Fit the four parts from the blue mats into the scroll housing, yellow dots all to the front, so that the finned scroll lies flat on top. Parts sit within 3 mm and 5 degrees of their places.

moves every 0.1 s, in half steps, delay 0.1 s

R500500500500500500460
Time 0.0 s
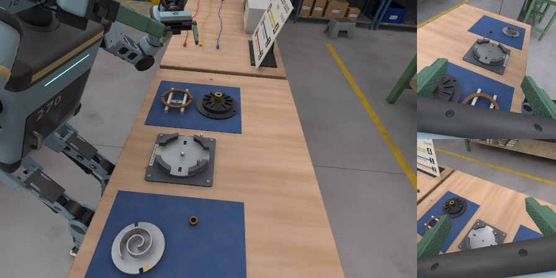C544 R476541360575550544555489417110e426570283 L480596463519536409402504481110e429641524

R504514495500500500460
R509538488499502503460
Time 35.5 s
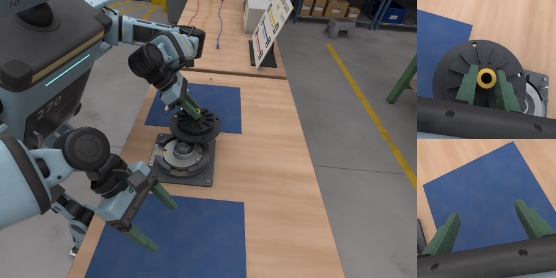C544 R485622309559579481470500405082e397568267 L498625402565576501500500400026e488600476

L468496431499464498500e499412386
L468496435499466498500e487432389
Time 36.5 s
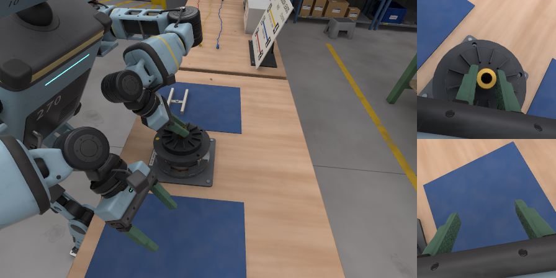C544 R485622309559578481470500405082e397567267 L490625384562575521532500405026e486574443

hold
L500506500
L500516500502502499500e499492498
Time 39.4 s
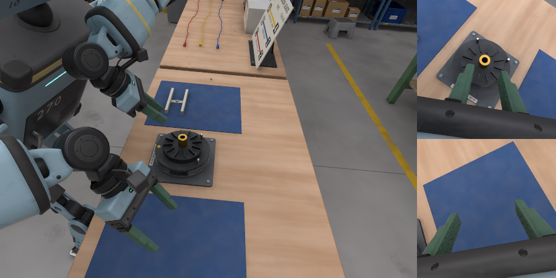C544 R485622309559578481470500405082e397567267 L476608379562575520531500405037e472544435

hold
hold
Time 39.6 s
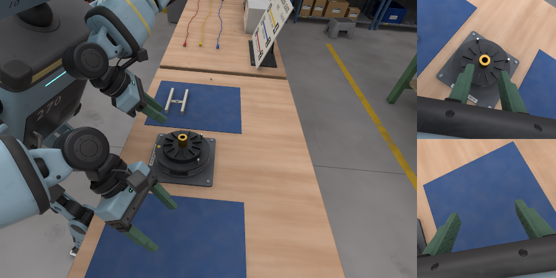C544 R485622309559578481470500405082e397567267 L476608379562575520531500405037e472544435

hold
hold
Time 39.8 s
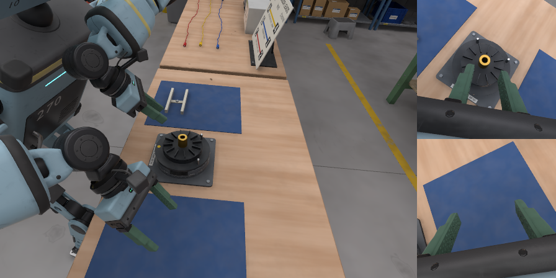C544 R485622309559578481470500405082e397567267 L476608379562575520531500405037e472544435

hold
hold
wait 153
done
